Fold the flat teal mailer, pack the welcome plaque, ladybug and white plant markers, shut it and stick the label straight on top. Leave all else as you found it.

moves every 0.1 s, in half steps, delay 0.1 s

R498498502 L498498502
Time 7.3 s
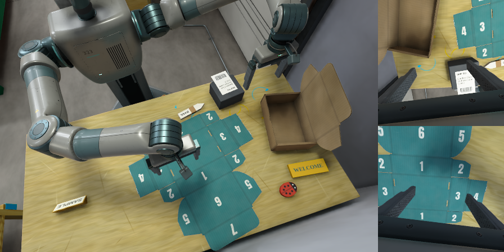C565 R482675295500600500407500463128e399626305 L564662371500600500407500463128e561614454

L496496502
L496494502
Re504500500 L496490502e500492496
L498486500e500486496
R496500500e502496498 L498480500e500480496
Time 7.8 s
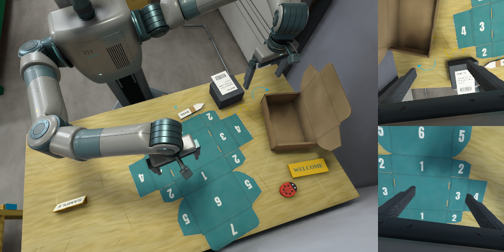C565 R482675295500600500407500463128e399626305 L564662371500600500407500463128e561614454

Re502494498 L498478500e500478496
Re500492498 L498472502e500474496
Re502490498 L496468502e500470496
Re502488496 L496464502e500466496
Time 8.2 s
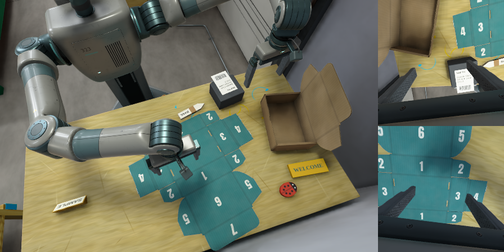C565 R482675295500600500407500463128e399625305 L564658371500600500407500463128e561611454

Re502488496 L496460502e500462496
Re500486496 L498456502e500458496
Re500484496 L498452502e500454496
Re500482496 L498448500e500450496
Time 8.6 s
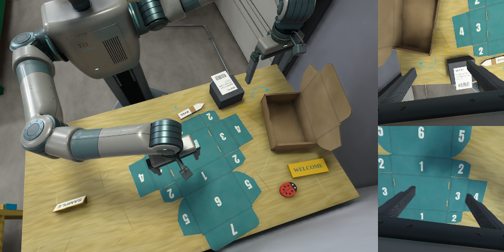C565 R482675295500600500407500463128e398623304 L564652371500600500407500463128e561605454

Re502482496 L496446500e500446496
Re502482498 L496444500e500444496
Re502480498 L496442502e500444496
Re502480498 L498440502e500444496
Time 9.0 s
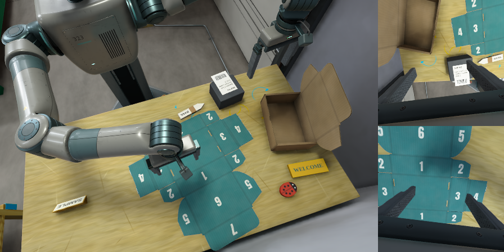C565 R482675295500600500407500463128e398619303 L564644371500600500407500463128e561597454

Re502478500 L498438502e500442496
Re502478500 L498436502e500440494
Re502478500 L496434502e500440494
Re502478500 L496432500e500440494
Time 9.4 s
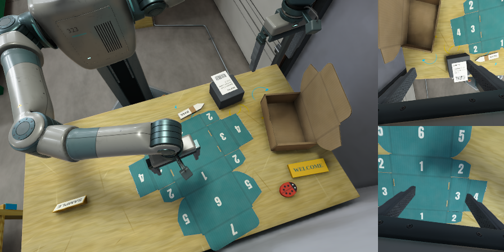C565 R482675295500600500407500463128e397616302 L564635371500600500407500463128e561588454

Re502478502 L496434500e500440494
Re504478502 L498438500e500440494
Re504478502 L498440502e500440496
Re504478504 L498442502e500442496
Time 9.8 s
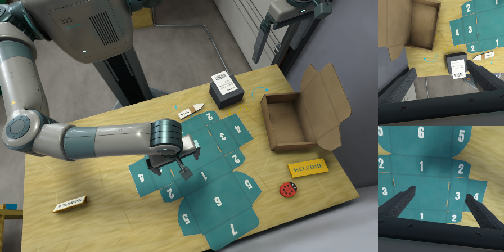C565 R482675295500600500407500463128e397612302 L564625371500600500407500463128e561579454

Re504478504 L496442502e500442496
Re504478504 L496442502e500444496
Re504480506 L496442502e500444496
Re506478506 L496442502e500444496
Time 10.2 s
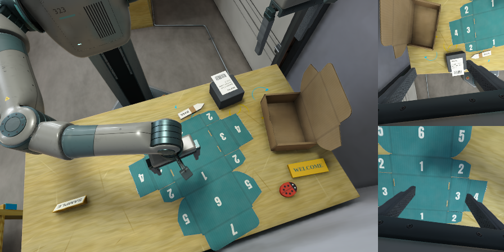C565 R482675295500600500407500463128e397608302 L564616371500600500407500463128e561570454

Re506478506 L498442502e500444496
Re506478508 L498444502e500446496
Re506478508 L498446502e500446496
Re506478508 L496450500e502448496
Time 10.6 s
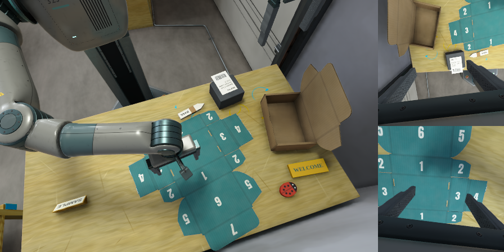C565 R482675295500600500407500463128e397605303 L564608371500600500407500463128e560561454

Re506478510 L496454500e502448496
Re508480510 L496456500e502452496
R498496502e508482508 L496460502e500456496
Re506486508 L496464502e500464496
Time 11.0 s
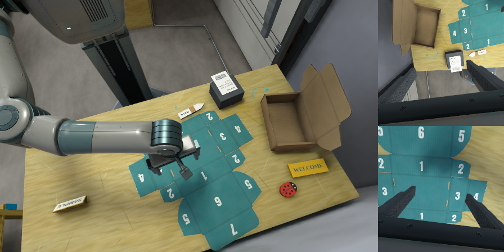C565 R482675295500600500407500463128e397601304 L564600371500600500407500463128e561553454

Re506488508 L496468502e500468496
L496472502e500472496
L496476502e500476496
L496482502
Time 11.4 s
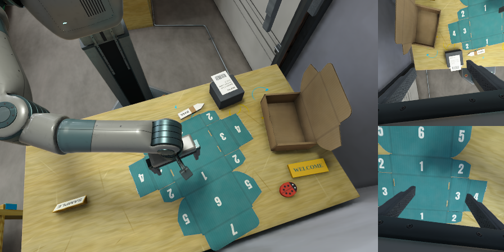C565 R482675295500600500407500463128e397598304 L564596371500600500407500463128e561548454

L496484502
hold
hold
hold
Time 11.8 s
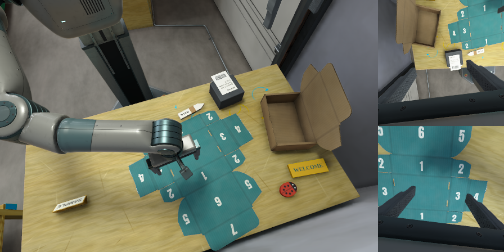C565 R482675295500600500407500463128e398598305 L564594371500600500407500463128e561546454

hold
B502503501
B510511506
B520524514
B529534520
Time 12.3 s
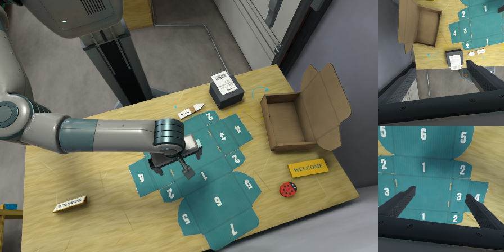C565 R486674295500600500408500462128e400598304 L566593372501600500408500462128e562546454

L514508498 B532540522
B531538521
B525531517
B515517510
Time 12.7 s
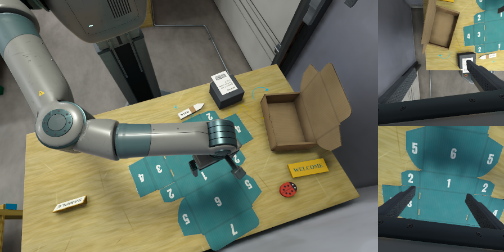C565 R516676295499600500410499456128e427598299 L593596376499600500410499456128e580546458

L476484504
hold
hold
hold
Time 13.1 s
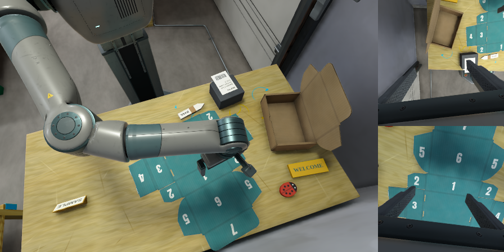C565 R518674295500600500410500456128e433598297 L593593377500600500410500456128e585546460

hold
hold
hold
hold
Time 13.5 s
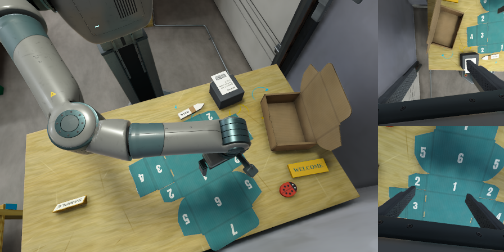C565 R520675295499600500411500455128e435598298 L595595377499600500411500455128e584546460

hold
hold
hold
hold
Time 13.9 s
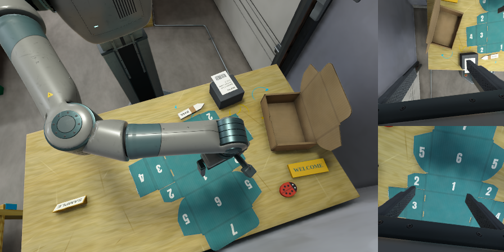C565 R519675295500600500410500456128e434598297 L594594377500600500410500455128e584546460

hold
R472502492500500500460 L478530476500500500460e508510476
R448506482500500500460 L458564450500500500460
R426510472500500500460 L444594428500500500460
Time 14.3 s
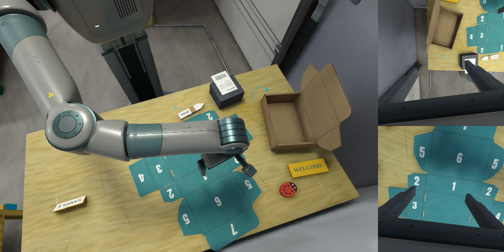C565 R518675295500600500410500455111e434598297 L594596376500600500410500455104e585546459

R420512466500500500460 L440606418500500500460e514516432
R418512468500500500460 L440608418500500500460e514518424
R420512470500500500460 L440610420498500500460e512518418
R420512472500500500460 L438608420498500500460e509510412
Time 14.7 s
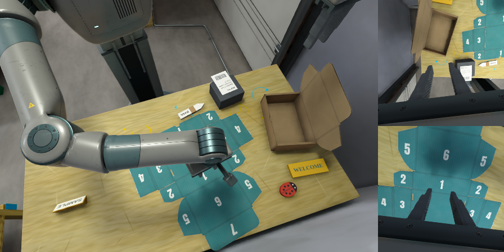C565 R506677289500600500410500455032e423599291 L585613363500600501410500455025e587549450

R418512470500500500483 L438608420e505508406
R418512470 L438608418e501508396
R418512470 L438608416
R418514470 L438610416
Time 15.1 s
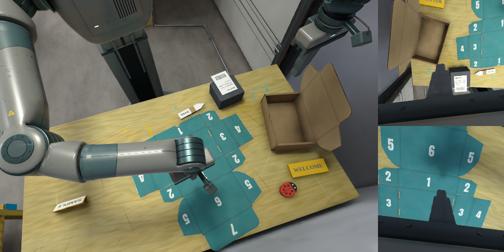C565 R494680285500600500410500455000e410600286 L576630350500600501411501455000e588550436

R420514470 L440610418
R420512470 L440610420
R420512470 L440608420e483536384
R418512470 L440608418e477542380
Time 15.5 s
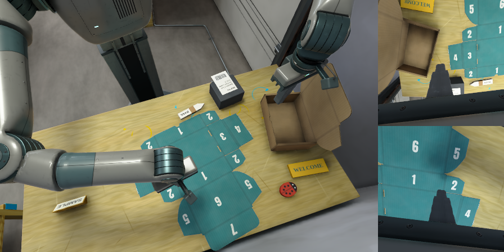C565 R481682280500600500411500455000e398601283 L566648337500600501411500455000e586554418

R418512468 L440608418e471546380
R418514470 L442612422e467556382
R422516470 L444616426e465562392
R428528472 L452624438498502500500e465574402
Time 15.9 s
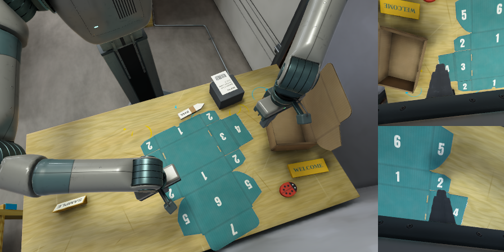C565 R469684275500600500410500455000e386601281 L557665325500600501411500455000e582560400

R436542476 L462630450e466584416
R452558484 L474638468e474600438
R470566490 L484636482e480608462
R484552498500502500500 L492602492e486588476
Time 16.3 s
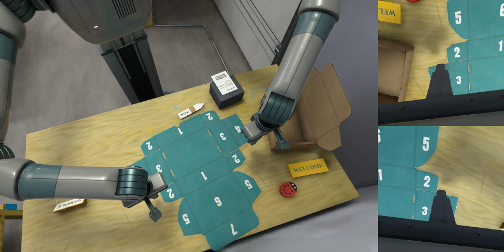C565 R460691271500600500411500455000e377603282 L551686316500600501410500456000e577572386

R494530500 Le492556488
hold
hold
hold
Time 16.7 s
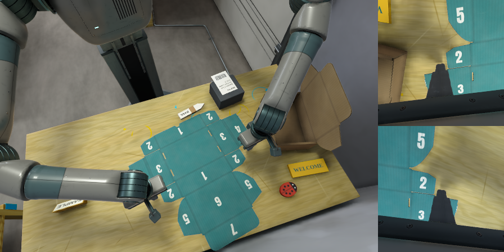C565 R458697270500600500410500456000e377607282 L551697316500600500410500456000e575583383

hold
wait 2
R498496504 L498496504
hold
hold
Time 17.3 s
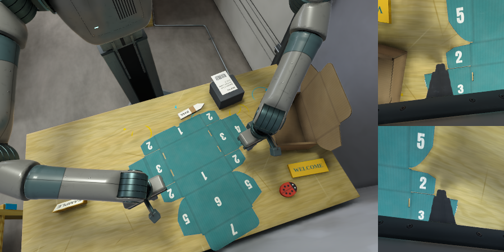C565 R458697270500600500410500456000e377607282 L551697316500600500410500456000e576583384

hold
R498498500
hold
R498502500 L498502500
R500526500 L496524498
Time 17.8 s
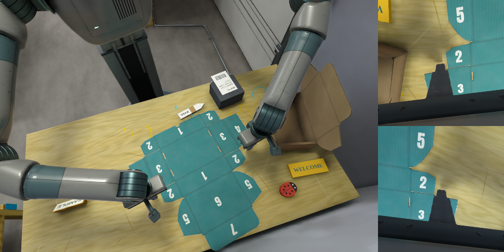C565 R458697271500600500410500456000e376607282 L551696316500600500410500456000e576583384

R502550500 L494550498
R504560502 L494560498
R504554502 L496554500
R504540504 L496540498
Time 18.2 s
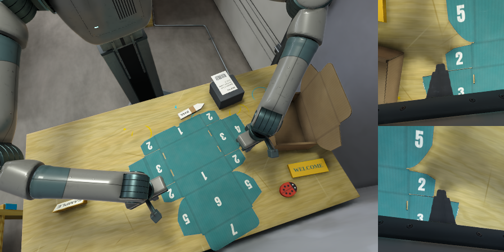C565 R459702270500600500410500456000e378610283 L550702316500600500410500456000e574587382

R502530504 L494530500
R510518508 L486518496
R516504510 L480504494e484504476
R518482512498498504500 L480480492500500496500e486486476
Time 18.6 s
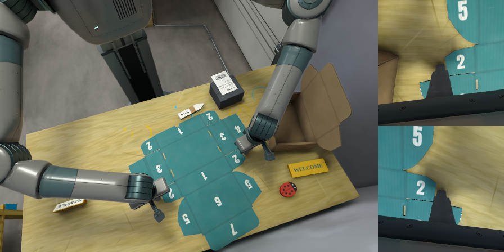C565 R459708271500600500410500456000e380613284 L550708315500600500410500456000e573591381

R516458510496498508500 L484456492504500490500
R526426514492498514500 L474424488506500484500
R532412520492500516500 L466412484508500482500
R514460512496500506500 L482460494502500494500
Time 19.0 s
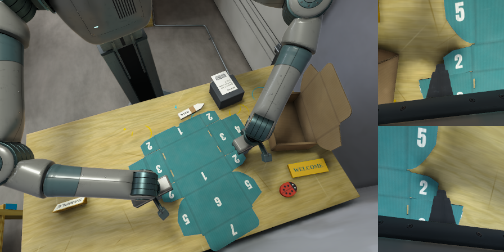C565 R461704271495600498410494456000e383610284 L548704314505600503410506456000e571587377

R488526498504500490500 L510528508496500510500e508526514
R466570486512500478500 L530570518490500522500
R468572486516500472500 L528572518486500528500
R490540498516500468500 L508538506484500532500
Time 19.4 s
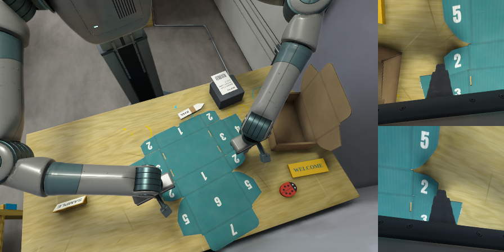C565 R461703271495600497410494456000e383610284 L548702314505600503410506456000e571586377

R510506508516500466500 L488506498482500534500
R526480516518500460500 L472480490480500538500
R530468518520500458500 L468468486478500538500
R538458520520500456500 L462464482482500532500
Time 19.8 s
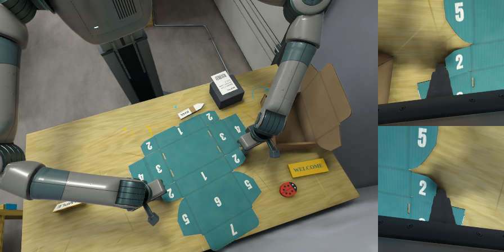C565 R461707272513599507411514456000e373615285 L548706314487599494411486456000e577592387

R550456526520500460500 L448460474486500524500e506508516
R556464530514500470500 L424452462488500524500e496502494
R556480530510500482500 L400450451488500524500e490504482
R532484516504500492500 L398468449490500518500e480510464
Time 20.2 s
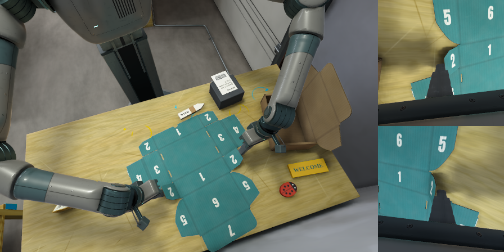C565 R467700275534593517417537459000e365617286 L542700311471595486415468458000e579594392

R518478512 L396496451496500508500e466516442
R518474512496500504500 L412532461504500494500e450514418
R528476518494500512500 L432552470510500480500
R554490530492500514500 L458556480514500472500
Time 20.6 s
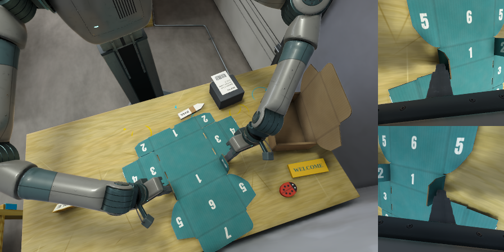C565 R472698277536592518418540460000e367617286 L526698303465592483417462459000e575595385

R574508538492500514500 L478550490514500468500
R578532542490500518500 L492532496512500474500
R570550538488500522500 L498514502508500480500
R548556528488500524500
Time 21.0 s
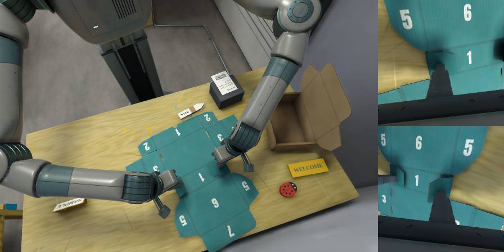C565 R482698281529595514415532458000e380616285 L521706301480597490413478457000e566594372

R524550514488500522500 L496506502
R484532494 L472504492
R452514480 L448502482
R448510480 L444502482
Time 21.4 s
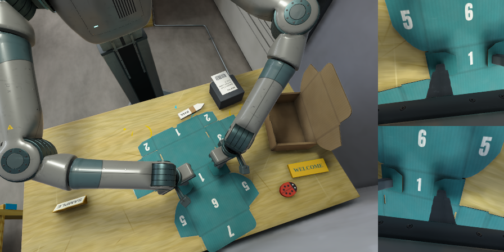C565 R487705285517598508412519456000e394617288 L521706300485599492412483456000e564593369

R460510486
hold
hold
R496510498
